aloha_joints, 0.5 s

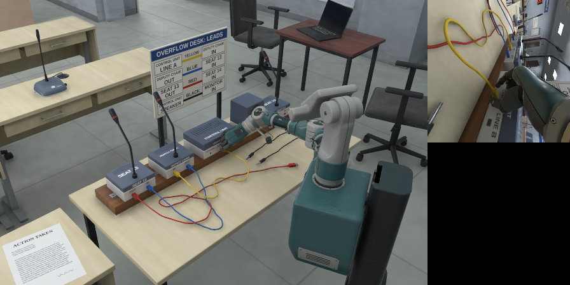R joints 38 69 -40 49 -49 58 51, 567 -577 68, 58 -19 -79, 36 93 5, 15, tips 17 26 124, 18 69 126, 7 44 67, -10 41 59, -21 40 54. Torso joints 649. Base. Camera -28 891 1128, 34 -77 -55, -91 -41 0
[0.665, 1.206, -0.701, 0.847, -0.863, 1.011, 0.887, 0.16, 0.017, 0.026, 0.124, 0.018, 0.069, 0.126, 0.007, 0.044, 0.067, -0.010, 0.041, 0.059, -0.021, 0.040, 0.054, 0.649, 0.000, 0.000, 0.000]

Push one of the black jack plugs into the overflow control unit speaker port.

[0.678, 1.217, -0.704, 0.860, -0.870, 1.016, 0.906, 0.17, 0.016, 0.025, 0.125, 0.015, 0.069, 0.126, 0.007, 0.044, 0.073, -0.010, 0.041, 0.065, -0.021, 0.039, 0.060, 0.649, 0.000, 0.000, 0.000]
